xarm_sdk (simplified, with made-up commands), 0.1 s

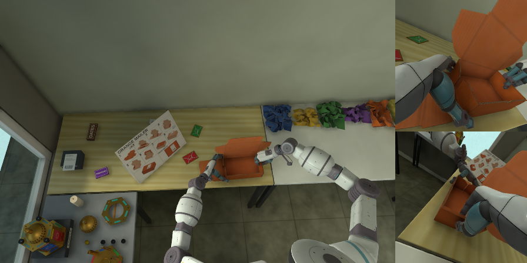R 724 -110 861, 1 11 -99, 19 98 11, 0, tips 22 40 151, 26 64 150, 9 55 82. L 751 108 827, -8 -86 -51, -100 10 -1, 119, tips 19 26 143, 29 -147 139, 5 -146 146. Base. Camera 130 401 2578, 47 -8 -88, -20 -98 -1
right.set_servo_cartesian([724.4, -110.3, 861.0, 173.9, -0.8, 169.3])
right.set_gripper_position(0)
right.move_thumb(22.5, 39.7, 151.1)
right.move_index(25.8, 63.8, 149.9)
right.move_middle(8.9, 55.2, 82.1)
left.set_servo_cartesian([750.7, 108.0, 827.2, -178.7, -59.3, -96.6])
left.set_gripper_position(850)
left.move_thumb(18.9, 25.6, 143.4)
left.move_index(28.6, -147.3, 139.1)
left.move_middle(4.6, -145.8, 145.9)
base.move(0.0, 0.0, 0.0)

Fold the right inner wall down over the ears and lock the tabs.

right.set_servo_cartesian([723.0, -112.0, 858.0, 173.9, -0.8, 171.3])
right.move_thumb(25.0, 63.2, 143.2)
right.move_index(27.6, 52.1, 144.0)
right.move_middle(8.9, 55.2, 79.1)
left.set_servo_cartesian([750.7, 105.3, 827.5, -179.3, -59.5, -95.9])
left.move_thumb(21.5, 4.7, 150.6)
left.move_index(28.7, -144.3, 140.3)
left.move_middle(5.7, -124.3, 150.7)
base.move(0.0, 0.1, 0.0)
